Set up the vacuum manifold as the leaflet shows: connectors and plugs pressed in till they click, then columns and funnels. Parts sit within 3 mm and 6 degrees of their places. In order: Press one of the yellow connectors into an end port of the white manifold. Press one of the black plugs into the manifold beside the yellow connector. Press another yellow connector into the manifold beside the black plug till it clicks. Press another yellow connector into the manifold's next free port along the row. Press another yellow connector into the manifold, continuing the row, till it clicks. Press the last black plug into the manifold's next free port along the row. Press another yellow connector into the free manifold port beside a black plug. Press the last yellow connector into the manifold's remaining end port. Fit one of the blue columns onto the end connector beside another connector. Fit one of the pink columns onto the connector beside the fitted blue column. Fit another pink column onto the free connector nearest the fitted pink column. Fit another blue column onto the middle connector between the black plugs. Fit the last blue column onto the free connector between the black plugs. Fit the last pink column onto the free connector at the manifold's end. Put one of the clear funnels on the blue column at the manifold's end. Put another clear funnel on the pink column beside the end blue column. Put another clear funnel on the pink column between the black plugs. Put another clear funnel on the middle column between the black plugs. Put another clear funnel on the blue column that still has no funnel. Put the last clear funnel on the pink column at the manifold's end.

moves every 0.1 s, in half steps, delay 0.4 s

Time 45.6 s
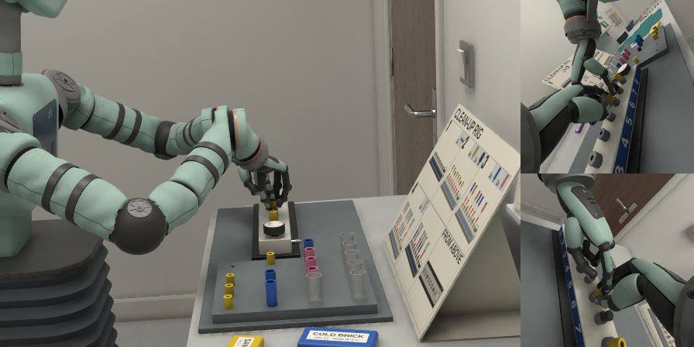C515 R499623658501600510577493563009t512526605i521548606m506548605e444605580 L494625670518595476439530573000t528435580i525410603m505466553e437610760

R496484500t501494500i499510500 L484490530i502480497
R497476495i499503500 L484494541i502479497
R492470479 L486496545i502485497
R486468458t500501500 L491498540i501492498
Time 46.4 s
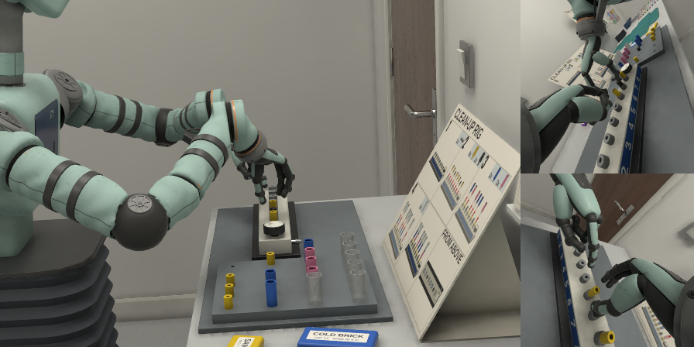C515 R499618655501600510577493563035t513515605i520563605m506563605e445603578 L490619680517596480438526574000t528435580i524410603m505466553e436603768

R473502408e444498436
R472504411
R472506411497500499500
R472508409
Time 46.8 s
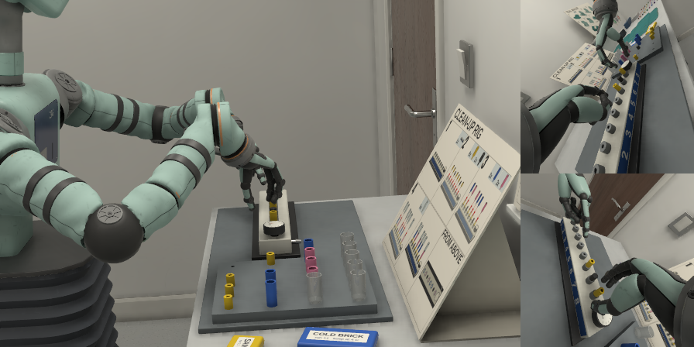C515 R493616636502600509577493563034t513516605i520563605m506563605e437602564 L489619684517597480438526574000t528435580i524408602m505466553e433603772

R472508409
R472506411497500499500e433494459
R473506417e438496468
R477508425e443494474
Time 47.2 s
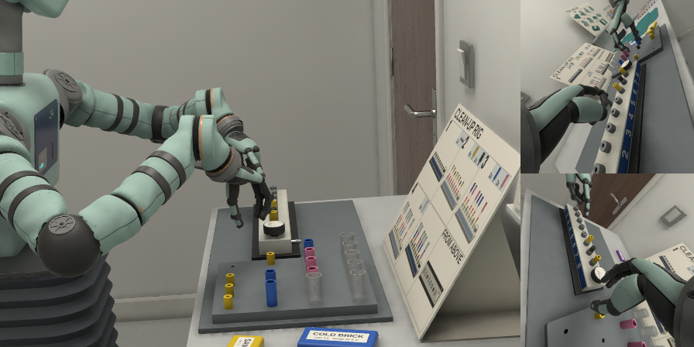C515 R488617616503600507577493563034t513516605i520563605m506563605e423601549 L489619684516597480438526574000t528435580i524408602m505466553e433602772

R481510438497500499500
R484514454
R491516471497500499500
R494518487497500499500
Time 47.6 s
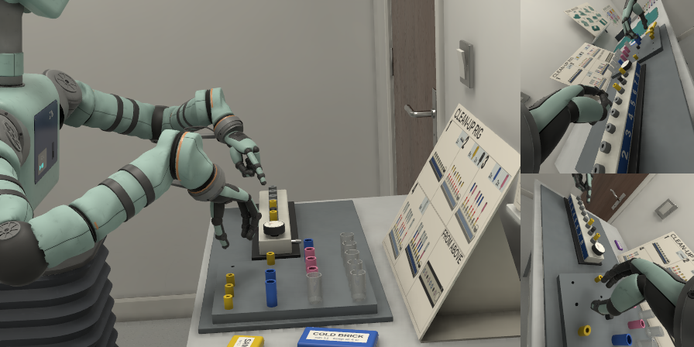C515 R482619597504600506577493563034t513516605i520563605m506563605e407599539 L489619684516597480438526574000t528435580i524408602m505466553e433603772

R496514495
R497506499
hold
hold
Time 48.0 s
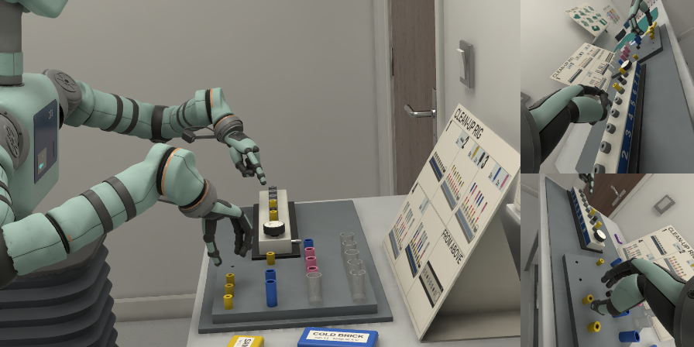C515 R479623587505600505577493563034t513516605i520563605m506563605e398599536 L489619684516597480438526574000t528435580i524408602m505466553e433602772

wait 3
R499496503
R498496505
R497498504
hold
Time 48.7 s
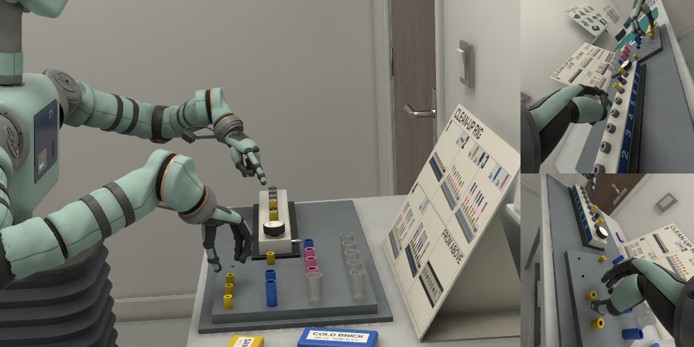C515 R479625587505600505577493563034t513516605i520563605m506563605e397600536 L489619684516597480438526574000t528435580i524408602m505466553e433602772

hold
R498506501t500503500i500497500m500497500
R498516501t500506500i500495500m500495500
R496520502i500495500
R496520502t500505500i500495500m500495500
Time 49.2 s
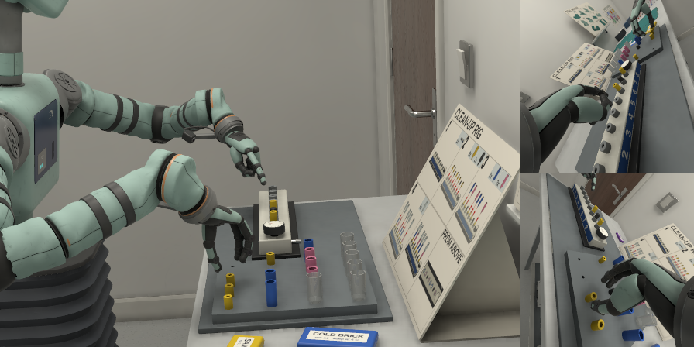C515 R479625587505600505577493563034t513516605i520563605m506563605e397600537 L489619684516597480438526574000t528435580i524408602m505466553e433602772

R498514501t500505500i500495500m500495500
R498510501t500504500i500495500m500495500
R498506501t500504500i500495500m500495500
Rt500505500i500495500m500495500
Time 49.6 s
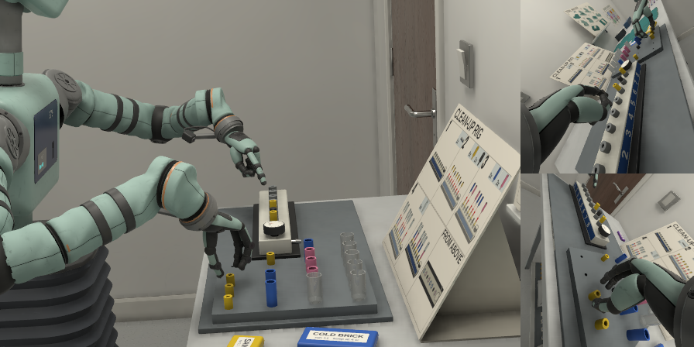C515 R479629587505600505577493563025t513521605i520559605m506559605e397602537 L489619684516597480438526574000t528435580i524408602m505466553e433602772

R498498501t499505500i500495500m500495500
Rt499505500i500494500m500495500
R498496501t500501500m500495500
R498492501t500505498i499498499m500499499
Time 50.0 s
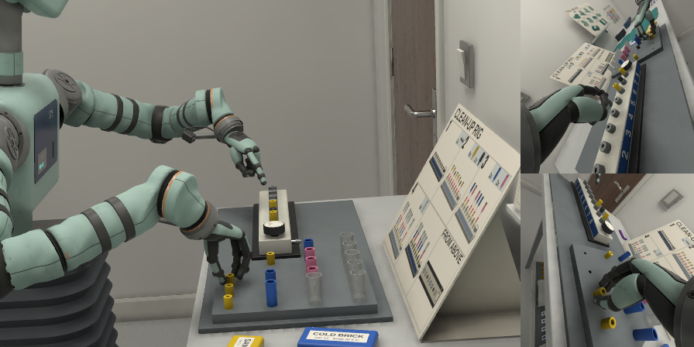C515 R479632587505600505577493563015t513525605i520553605m506553605e396604538 L489619684516597480438526574000t528435580i524408602m505466553e433602772

R498484501t501510497i499497498m499498498
R498474505t502515495i499496498m499496497
R501462520t502513496e521488501
R508454539i499494498e536486505
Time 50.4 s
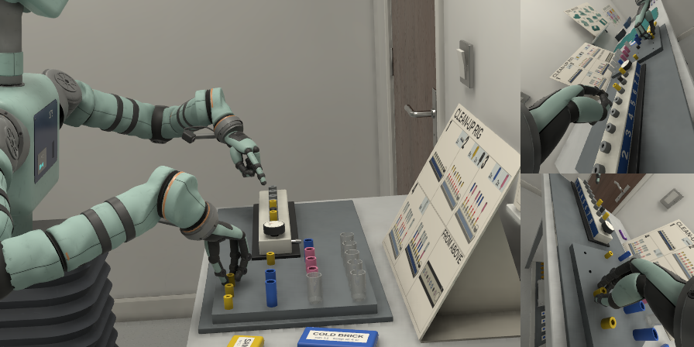C515 R479632587505600505577493563008t512528605i521549606m506549606e396604538 L489619684516597480438526574000t528435580i524408602m505466553e433602772

R514460566m500495498e557492517
R522470592e575502530
R525476601e584506540
R523478602e583508548
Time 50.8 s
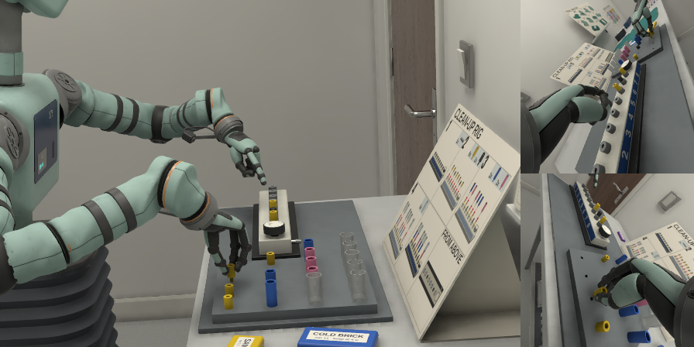C515 R479627589505600505577493563006t513530604i521549606m505549605e398601537 L489619684516597480438526574000t528435580i524408602m505466553e433602772

R523478602e582506556
R523476602e580502564 L496496502
R521478603e576502570
R521480603e572500574
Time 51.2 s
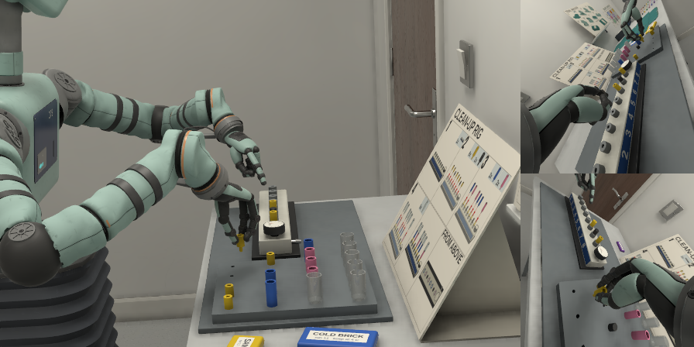C515 R484620607505600504577494563006t513530604i521549605m505549605e413600543 L489620684516597480438526574000t528435580i524408602m505466553e433603772

R523484602e567498579
R524484600e560496582
R522486596e549496583
R519490589
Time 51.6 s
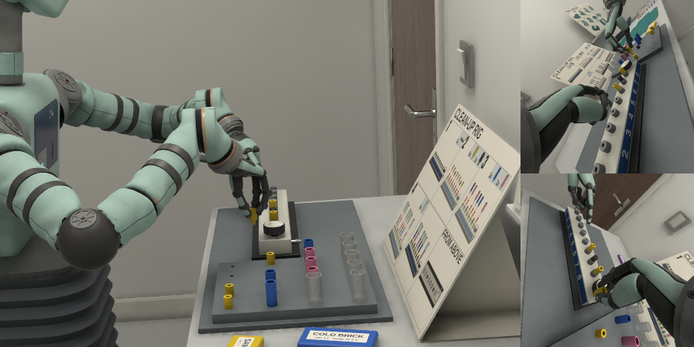C515 R490616630505600504577494563006t513530604i521549605m505549605e431600557 L489619684516597480438526574000t528435580i524408602m505466553e433602772

R515496573
R512504557
R508512539
R504518522
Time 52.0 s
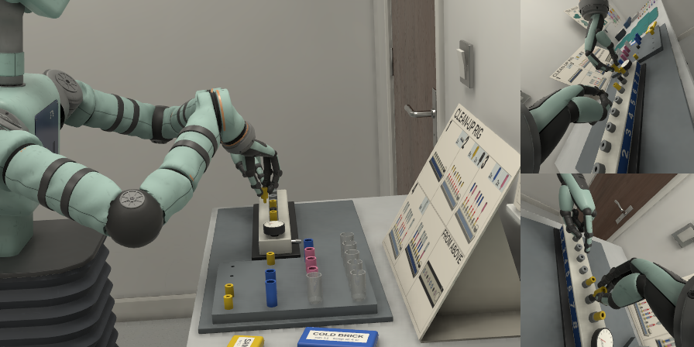C515 R496613652504600504577494563006t513530604i521549605m505549605e445599575 L489620684516597480438526574000t528435580i524408602m505466553e433602772

R502514508
R498508501
hold
hold
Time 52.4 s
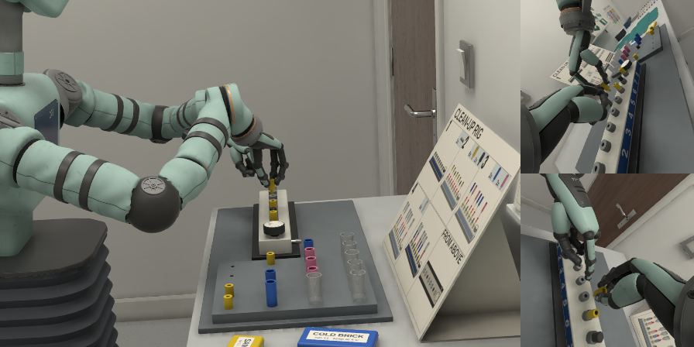C515 R499614666505600504577494564006t513530604i521549605m505549605e449598586 L489620684516597480438526574000t528435580i524408602m505466553e432602772

hold
hold
hold
R498496496
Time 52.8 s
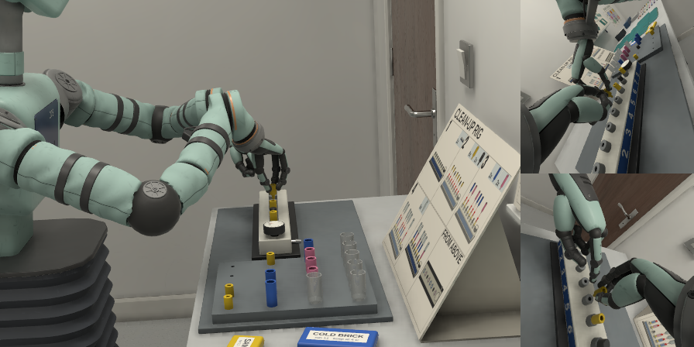C515 R499617667505600505577493563006t513530604i521549605m505549605e449600588 L489620684516597480438526574000t528435580i524408602m505466553e432602772

Rt502510497i498493498
hold
hold
hold
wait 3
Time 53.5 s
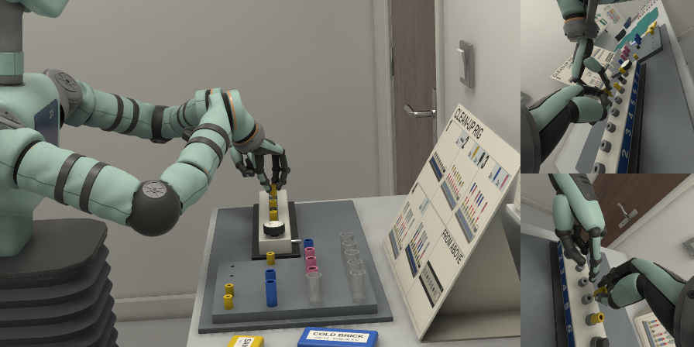C515 R499617667505600505577493563006t513530605i520549606m505549605e449600587 L489620684516597480438526574000t528435580i524408602m505466553e432602772

hold
R496502497
R494508496
R495508498
R497506499
R497506499
R497506499
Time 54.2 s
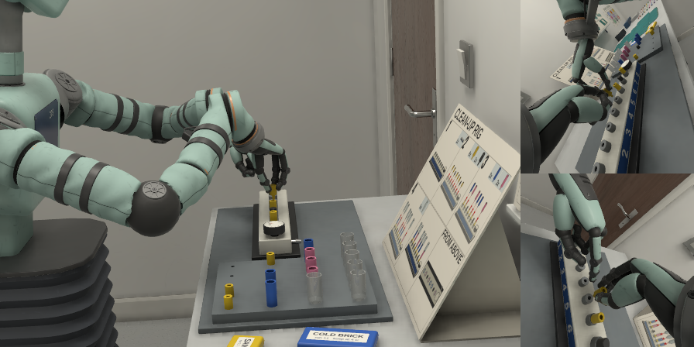C515 R499617667505600505577493563006t513530605i520549606m505548605e449600587 L489620684516597480438526574000t528435580i524408602m505466553e432602772

R497506499
R496504497
R498504496t501511496
R499506498
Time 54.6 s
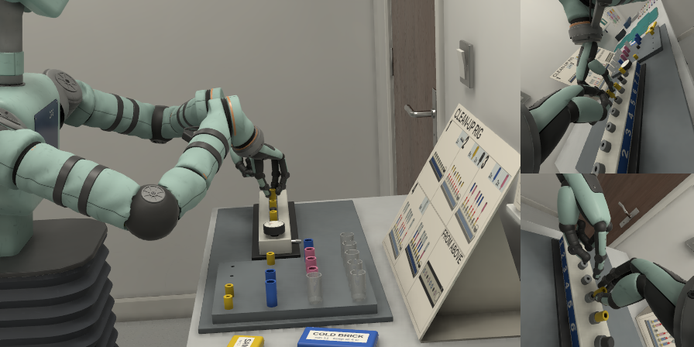C515 R499619667505600505577493563006t513530605i520549606m505548605e448602587 L489620684516597480438526574000t528435580i524408602m505466553e432602772

hold
hold
L507500488
R499502498 L515502477
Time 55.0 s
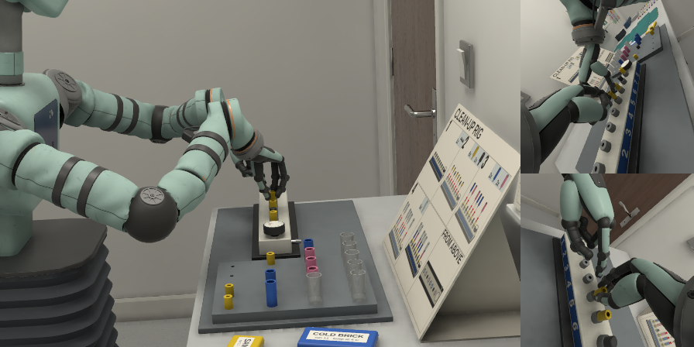C515 R499621666505600505577493563006t513530605i520549606m505548605e448603587 L489619684516597480438526574000t528435580i524408602m505466553e432602772

L517504476
L516508479
R499502498 L507516488
L498522496
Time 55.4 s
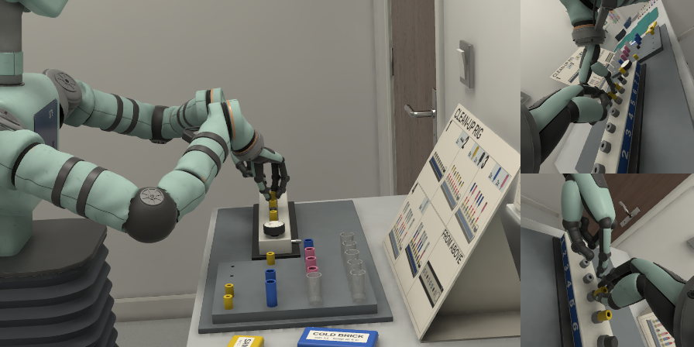C515 R499621667505600505577493563006t513530604i520549606m505548605e448603587 L489620683516597480438526574000t528435580i524408602m505466553e433603771

R497504499 L495528503i500501500
R497504499 L495534507
R498504501 L494540510
R498506501 L494544510i499508504
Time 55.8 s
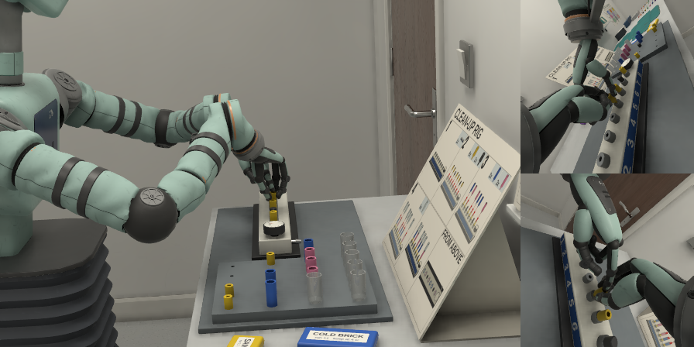C515 R499621666505600505577493563006t513530604i520549606m505548605e448603587 L493622679516597480438526574000t528435580i524407602m505466553e436605767

L495546507i499512506
R500500500 L496544506i498518509
L498536501i498523512
R499500498 Li498528516
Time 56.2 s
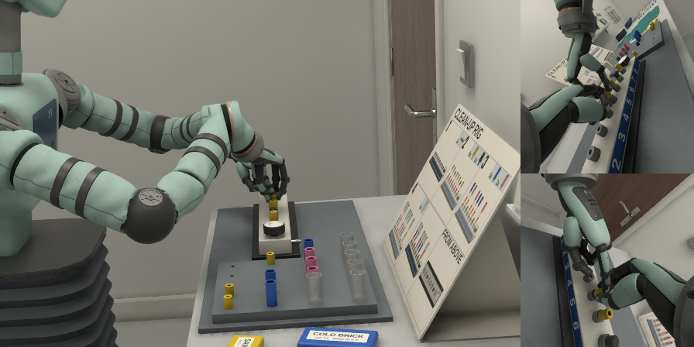C515 R499622666505600505577493563006t512530604i520548606m505549605e447603587 L492627680518596477439529574000t528435580i525395595m505466553e432608768

Li498530517
Li498535518
Rt501508498i499495498m500496498 L503522496i497537518
R501498497t500503499i500498499m500499499 L508504489i497539518
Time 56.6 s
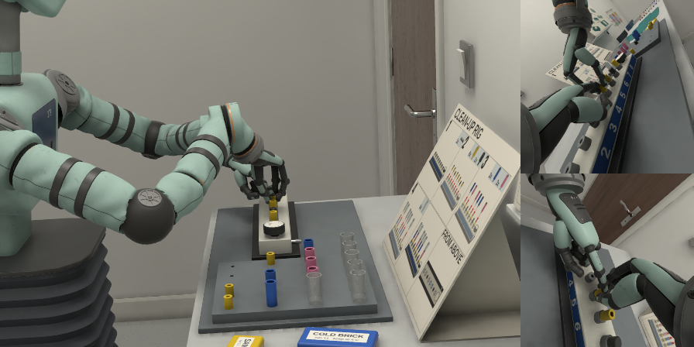C515 R499622667505600504577493563006t512530604i520548606m505549605e447604587 L491631682520595475439532573000t528435580i526385587m505466553e429612770

Rt500499500i500501500m500501500 L514484482i497542517
Rt500499500i500501500m500501500 L516472479i496540514e542474473
Rt500498500i500502500m500502500 L511466481i496535509
Rt500498500i500503500m500503500 L501470493i495532505
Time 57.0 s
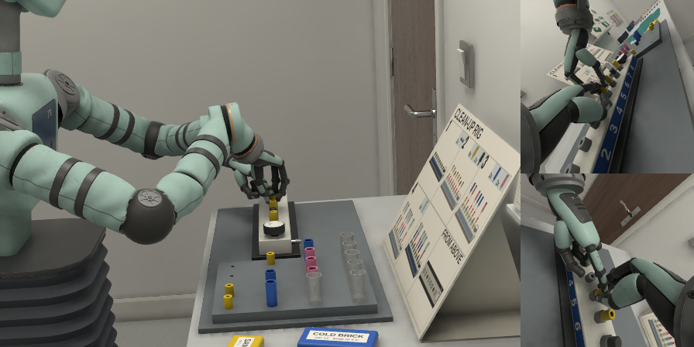C515 R499622667505600504577493563006t512530604i520549606m505549605e447604587 L491630682520594474439533572000t528435580i526388590m505466553e429612770

Rt500494500i500507500m500506500 L492474506i496526502
R496494500t501489500i499513499m500510500 L485480514i497513501
R496492500i499511500m500510500 L483486519i501488499
R496484500i500506500 L484490530i502480497
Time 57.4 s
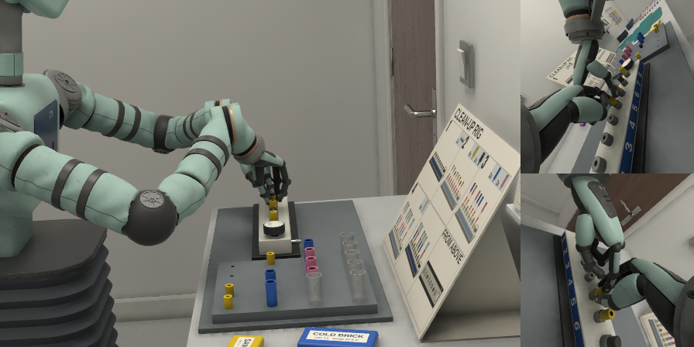C515 R499623666505600505577493563011t512527605i521551606m505551605e448604587 L494623678517596477439529574000t528435580i524419605m505466553e435607766

R497474495 L484492541i503480496
R494470474 L487496542i502487497
R485472447 L490498538i501492498
R480482421 L493498528
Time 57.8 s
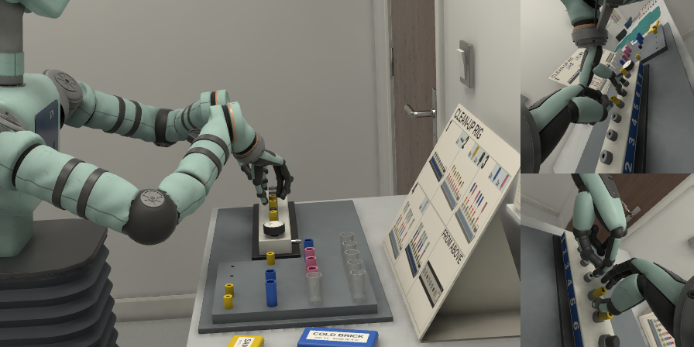C515 R499621666505600504577493563032t513517605i520563605m505562605e448603587 L491620683517596480438526574000t528435580i522422606m505466553e434603770

R476492405e462506425 L495498518
R477498398 L496498511
R477500398
R475500399 L498498501
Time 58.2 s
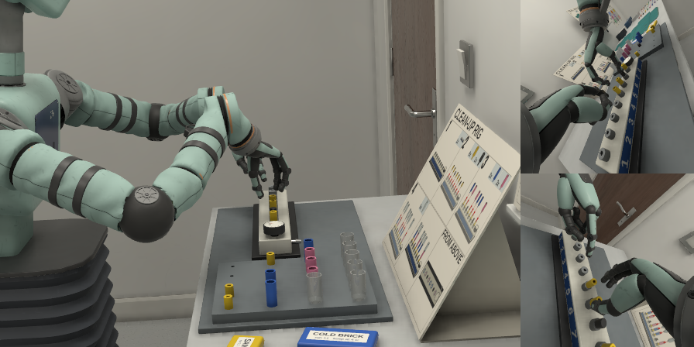C515 R497616658505600505577493563034t513516604i520563606m505563605e447601581 L489619691517596480438526574000t528435580i524409603m505466553e430601776

R475502399 L498498501
R475504399e434498437
R475504399e432498442
R476506400e429492445
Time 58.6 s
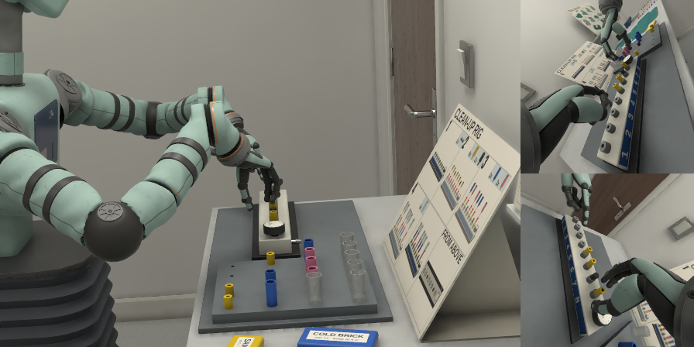C515 R492616636506600505577493563034t513516604i520563606m505563605e437601563 L489619693516597480438526574000t528435580i524408602m505466553e428601778

R478508400e428488453
R477506398e428486457 L498496501
R476506400e432486464
R478506408e438488472
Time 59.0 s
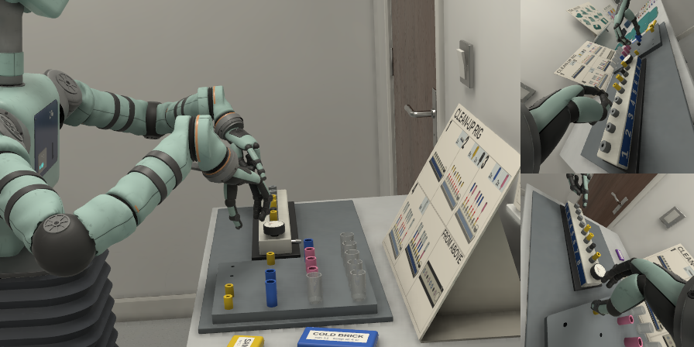C515 R487617614505600505577493564034t513516604i520563606m505563605e422600548 L489620693516597480438526574000t528435580i524408602m505466553e428601778

R480504417e446490480
R482508431e458498487
R485512447
R491518467
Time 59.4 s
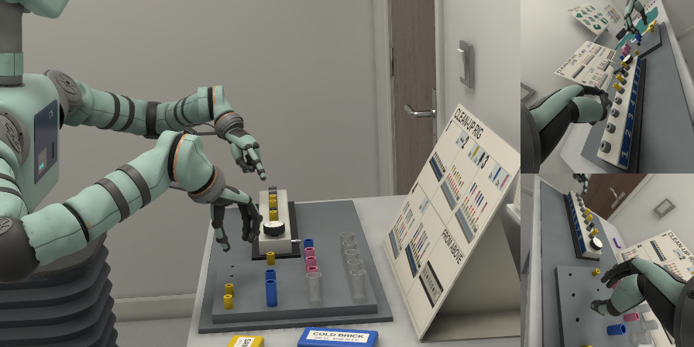C515 R482619591505600505577493564034t513516604i520563606m505563605e405597538 L489619693516597480438526574000t528435580i524408602m505466553e428601778

R494518483
R497514493
R497506499
hold
